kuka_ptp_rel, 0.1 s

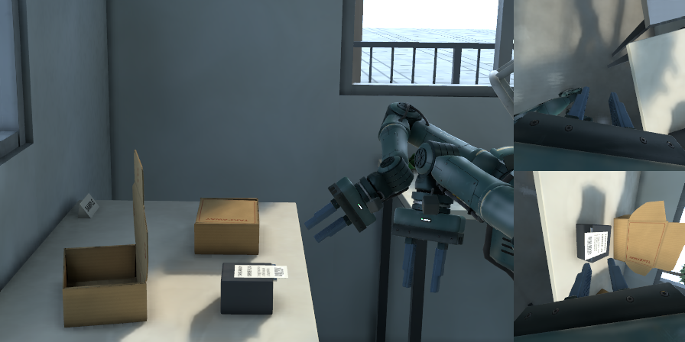R joints 119 44 -111 131 -131 72 170, 490 -134 167, 81 5 -59, 56 27 79, 30. L joints 119 54 -91 127 -73 108 -46, 343 234 189, 13 23 -96, 88 -48 0, 36. Torso joints 251. Base. Camera 642 1487 668, -1 -97 -22, -100 1 1

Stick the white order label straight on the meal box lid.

R: PTP_REL {A1 -7.69, A2 0.01, A3 5.92, A4 0.00, A5 -4.28, A6 3.96, A7 0.26}
L: PTP_REL {A1 -0.02, A2 0.09, A3 0.00, A4 0.14, A5 -0.03, A6 -0.04, A7 0.05}
